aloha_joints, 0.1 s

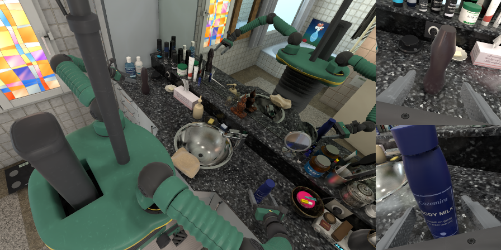R joints 82 87 43 79 19 49 -128, 510 -413 886, 64 64 -42, 71 -70 0, 82. L joints 106 73 49 80 21 34 -106, 403 696 982, 84 0 -54, 0 -100 0, 81. Torso joints 716. Base. Camera -69 -439 1743, 49 50 -72, 77 -63 9
[1.842, 1.272, 0.848, 1.393, 0.371, 0.599, -1.846, 0.74, 1.436, 1.515, 0.759, 1.377, 0.340, 0.857, -2.241, 0.74, 0.716, 0.000, 0.000, 0.000]

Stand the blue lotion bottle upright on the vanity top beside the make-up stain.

[1.842, 1.272, 0.848, 1.394, 0.371, 0.598, -1.847, 0.74, 1.445, 1.508, 0.757, 1.378, 0.338, 0.868, -2.239, 0.74, 0.716, 0.000, 0.000, 0.000]
